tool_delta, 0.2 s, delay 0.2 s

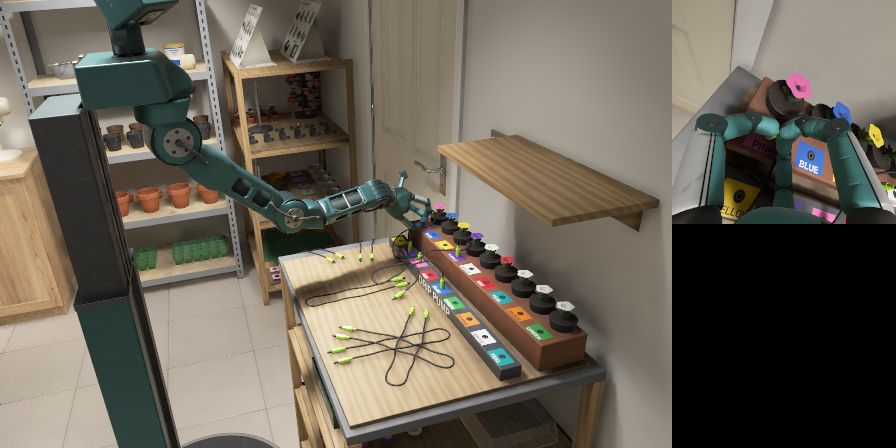R 238 699 1496, 79 57 23, 31 -4 -95, 2, tips 0 -15 136, 3 2 138, -7 4 138. Base. Camera 808, -2 43 90, 100 5 0

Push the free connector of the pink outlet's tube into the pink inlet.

R508501497500499500517t500520485i475486471m527485471
